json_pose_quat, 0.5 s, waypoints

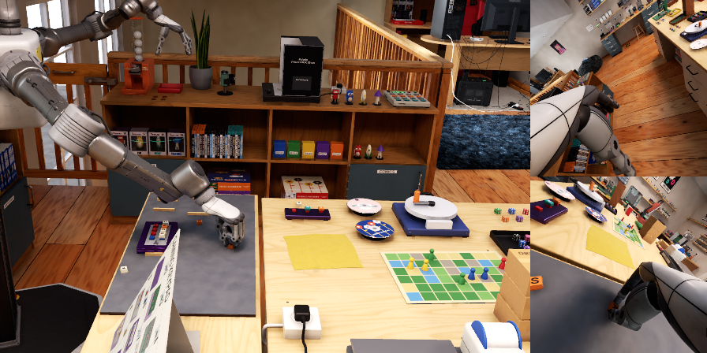R 592 -610 27, 6 -4 -100, 78 -62 7, 2, tips 16 36 134, 18 63 135, 7 47 77, -11 44 69. L 618 213 439, 0 0 -100, -100 0 0, 104, tips 9 10 133, 25 -112 135, 6 -113 135, -11 -113 131. Base. Camera 142 -1939 804, 35 86 -37, 93 -37 4
{"right": {"position": [0.592, -0.610, 0.027], "rotation": [0.031, 0.901, 0.432, 0.017], "gripper": 0.002, "thumb": [0.016, 0.036, 0.134], "index": [0.018, 0.063, 0.135], "middle": [0.007, 0.047, 0.077], "ring": [-0.011, 0.044, 0.069]}, "left": {"position": [0.618, 0.213, 0.439], "rotation": [0.000, 0.707, -0.707, -0.001], "gripper": 0.104, "thumb": [0.009, 0.010, 0.133], "index": [0.025, -0.112, 0.135], "middle": [0.006, -0.113, 0.135], "ring": [-0.011, -0.113, 0.131]}, "base": [0.000, 0.000, 0.000]}

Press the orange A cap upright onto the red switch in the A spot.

{"right": {"position": [0.559, -0.586, 0.067], "rotation": [0.029, 0.830, 0.556, 0.020], "gripper": 0.000, "thumb": [0.017, 0.048, 0.130], "index": [0.019, 0.052, 0.132], "middle": [0.007, 0.047, 0.071], "ring": [-0.011, 0.045, 0.063]}, "left": {"position": [0.619, 0.212, 0.439]}}
